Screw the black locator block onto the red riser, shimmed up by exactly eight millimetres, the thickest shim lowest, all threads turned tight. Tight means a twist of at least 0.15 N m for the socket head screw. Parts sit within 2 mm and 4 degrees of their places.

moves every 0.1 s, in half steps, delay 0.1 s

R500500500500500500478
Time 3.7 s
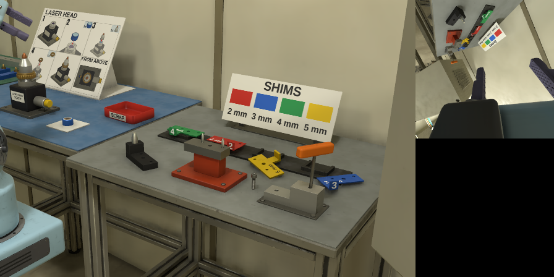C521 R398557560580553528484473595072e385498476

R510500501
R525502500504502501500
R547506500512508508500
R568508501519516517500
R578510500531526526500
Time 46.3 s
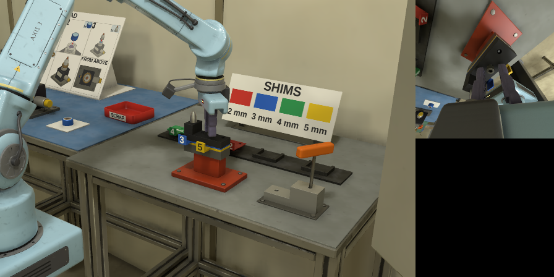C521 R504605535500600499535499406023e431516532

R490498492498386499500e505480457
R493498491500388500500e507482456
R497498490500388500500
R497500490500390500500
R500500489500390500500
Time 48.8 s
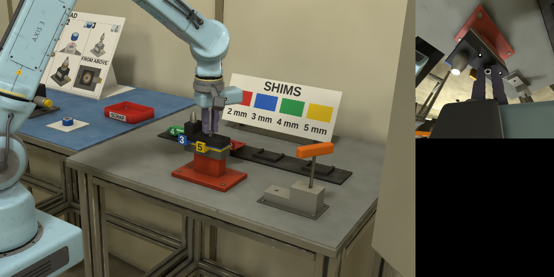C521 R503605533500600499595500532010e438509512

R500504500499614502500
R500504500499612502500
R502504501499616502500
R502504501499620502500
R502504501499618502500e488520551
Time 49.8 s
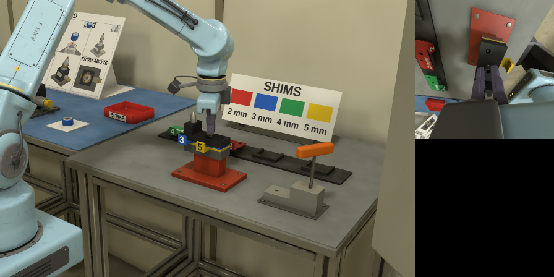C521 R505605534501600499471499404010e431517534

R503506497500618500500
R503506497502618501500e497552563
R504508495502618501500
R504508495500618500500
R502508494500616500500
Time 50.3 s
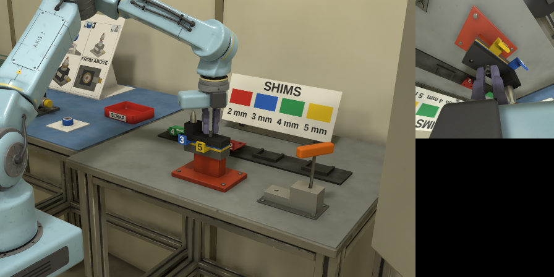C521 R506605533500600499401500483010e429530550

R502508494500618500500e505572557
R502508494500620500500e508578556
R501508496501616498500e509576548
R499508496499616497500e510578544
R499508496498616499500e514580539
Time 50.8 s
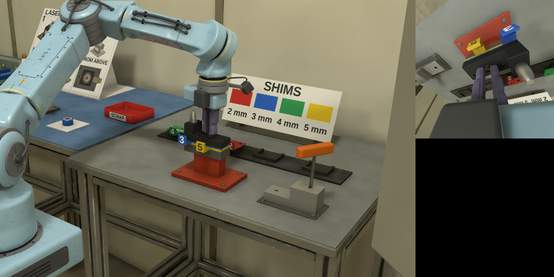C521 R505604532499600499451501587010e431551566

R499508496498616499513
R501508496499584497500
R503504499499540497500
R503500497501480498500
R506500494500424500500
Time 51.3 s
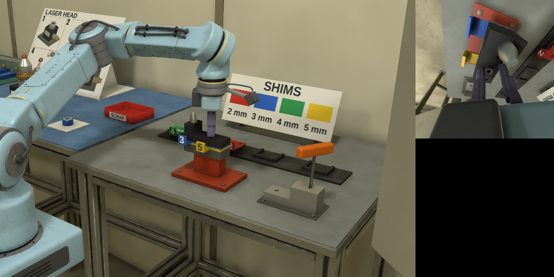C521 R505605531500600499500501600024e433561570

R508500494500394500500
R508500501498386499500
R506498506498384499500
R507498511500384500500e492436461
R505498510500386500500e496440458
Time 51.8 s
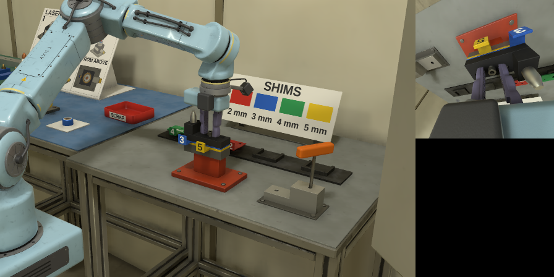C521 R507606531500600498418501557024e431545562

R502500511500386500500e495440454
R499498510500386500500e496442450
R497498509500384500500e497446448
R495498509500386500500
R495498509500386500500
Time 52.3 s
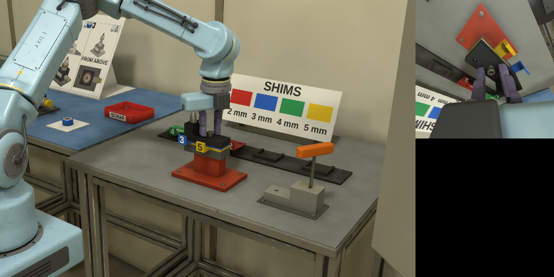C521 R507606534500600499412499452024e431529549

R491498507500386500500
R490500505498384499500
R489500502500386500500e504468453
R489500500502386501500
R490500499500386500500
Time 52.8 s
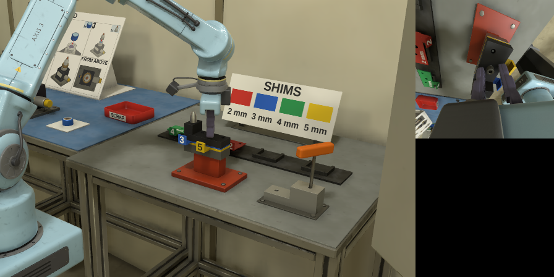C521 R504606535499600499504499400024e432517534

R491498497500384500500
R491498495500384500500
R493500491501386498500
R495500490501388498500e506486464
R497498490500388500500e509490469
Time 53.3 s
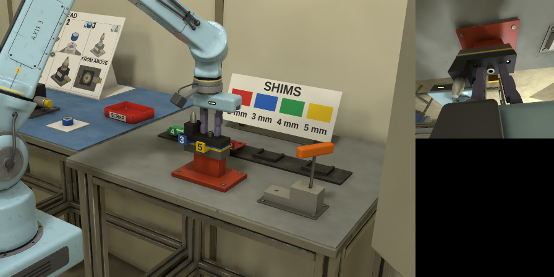C521 R502606534500600499591500459024e435511520

R499500491500390500500e511492468
R502500488500390500500e512494466
R504500489500392500495e513496470
R506500494502394501500
R508500496502396501500
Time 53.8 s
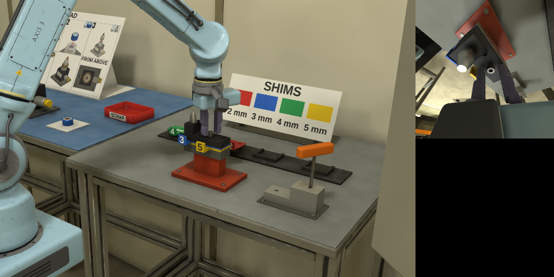C521 R503606531499600498581502559019e438509511

R510500497500394500500
R507500498500402500500
R504500499502444501500
R503498499502484501500
R500500500500498500500
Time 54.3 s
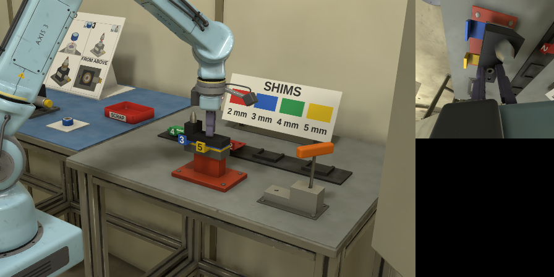C521 R504606531499600499517501598019e442509505

hold
R500500500500500500482
R501500503
R501500504500512500500
R497500501500552500500
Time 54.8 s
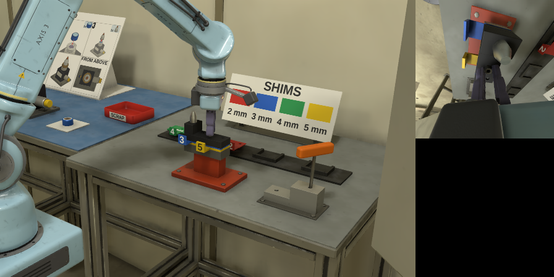C521 R504606531499600499518501598013e442509505

R496500501500590500500
R495502502500606500500e486502529
R495502502498610499500
R496502505497610501500
R496502505499608502500
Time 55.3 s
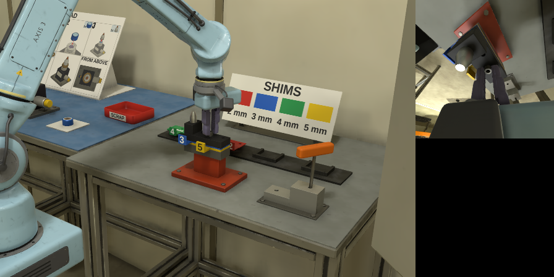C521 R503606532499600499592501538012e438509512

R498502506499610502500
R501502504499612502500e489510538
R501502504499612502500
R502502505497614501500
R503502503499616502500
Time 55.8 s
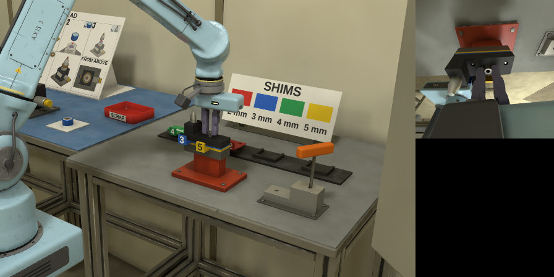C521 R503606534500600499585500447012e435511519

R505502504499616502500e490520547
R506502502499616502500
R506502500497616501500
R507502498497614501500e491530556
R505502498499614502500
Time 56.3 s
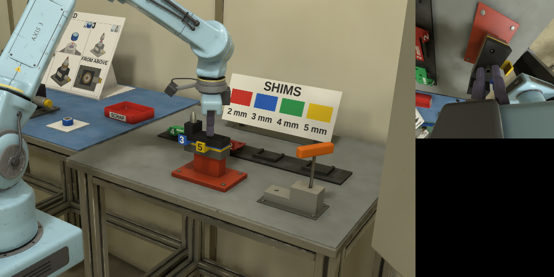C521 R504605534499600499489499401012e432516532

R506504496499616502500
R506504496499616502500e496546560
R505504493497616501500
R503504492497616501500
R503504492499614502500e501560558
